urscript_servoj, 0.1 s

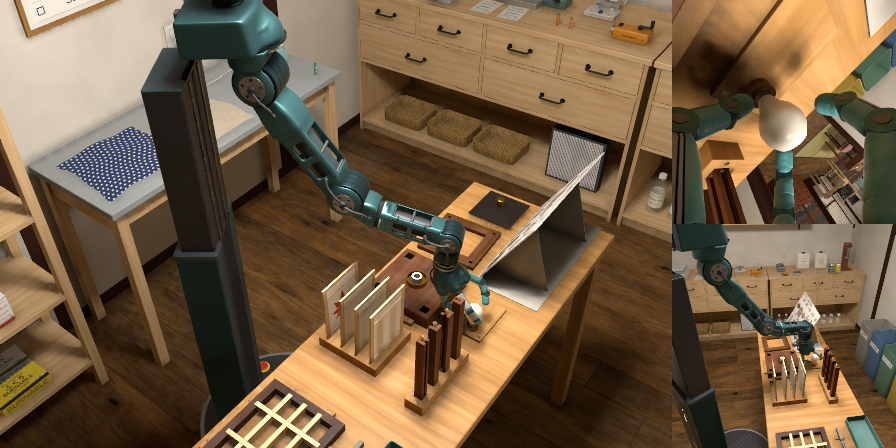R joints 14 27 50 1 -82 7, 574 -129 68, 54 -20 -82, 76 -30 57, 63, tips 0 -40 152, 35 20 153, -35 20 153. Torso joints 841. Base. Camera 342 -1400 1407, -6 77 -63, 100 4 -5
servoj([0.2393, 0.4794, 0.8727, 0.0161, -1.4366, 0.1242])
rq_move(146)
set_thumb([0.000, -0.040, 0.152])
set_index([0.035, 0.020, 0.153])
set_middle([-0.035, 0.020, 0.153])
set_torso([0.841])
set_base([0.000, 0.000, 0.0000])

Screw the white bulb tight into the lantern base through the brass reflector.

servoj([0.2395, 0.4793, 0.8732, 0.0161, -1.4377, 0.1241])
rq_move(163)
set_thumb([0.000, -0.036, 0.152])
set_index([0.030, 0.017, 0.153])
set_middle([-0.031, 0.017, 0.153])
set_base([0.000, 0.000, 0.0003])
